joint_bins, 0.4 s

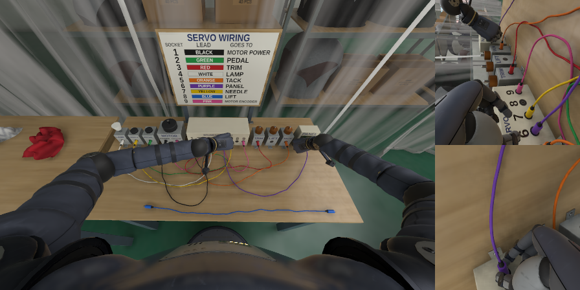R joints 42 57 -67 74 50 -35 -88, 597 -483 42, 66 -57 -48, 3 67 -74, 2, tips 16 34 124, 17 56 125, 6 45 63, -10 43 56, -22 42 51. L joints 53 26 -86 95 15 -32 -7, 556 -37 109, 70 -2 -71, -3 100 -5, 12, tips 15 -28 124, 16 -66 126, 6 -44 74, -10 -40 66, -21 -39 59. Torso joints 797. Base. Head 0 54. Camera 121 -1 698, 58 0 -81, 0 -100 0

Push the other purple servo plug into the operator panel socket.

122 137 131 146 118 125 144 16 128 108 135 126 148 136 128 128 128 128 128 128 128 128 128 121 132 133 137 119 120 133 31 128 128 128 128 128 128 128 128 128 128 128 128 128 128 128 128 128 128 128 128 128
